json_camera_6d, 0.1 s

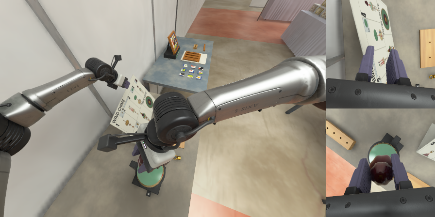R -56 139 299, -44 71 56, -46 -71 53, 36. L -213 -135 602, 25 12 96, 89 37 -28, 25. Base. Camera 749, 0 -61 -79
{"right": {"position": [-0.056, 0.139, 0.299], "rotation": [-0.771, 0.022, -0.637, -0.462, -0.708, 0.535], "gripper": 0.036}, "left": {"position": [-0.213, -0.135, 0.602], "rotation": [0.386, -0.922, 0.019, 0.887, 0.366, -0.281], "gripper": 0.025}, "base": [0.000, 0.000, 0.000]}

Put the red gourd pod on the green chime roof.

{"right": {"position": [-0.058, 0.151, 0.300], "rotation": [-0.760, 0.031, -0.650, -0.484, -0.694, 0.533], "gripper": 0.026}, "left": {"position": [-0.213, -0.135, 0.602], "rotation": [0.386, -0.922, 0.019, 0.887, 0.366, -0.281], "gripper": 0.025}, "base": [0.000, 0.000, 0.000]}
